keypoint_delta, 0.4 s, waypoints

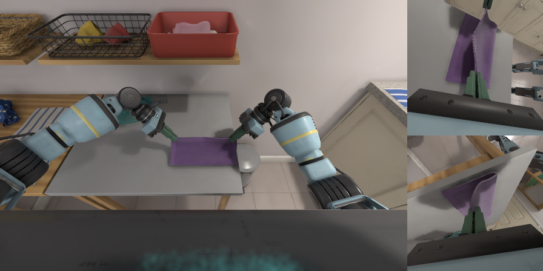R 116 501 377, -62 77 -15, 0 -19 -98, 3. L -118 493 376, 62 77 -16, 0 -20 -98, 3. Base. Head 0 52. Camera 580, 0 79 62, 100 0 0

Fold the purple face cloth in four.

R500529536501496474501494484 L501527536499495486499497476 B500500500 E500500
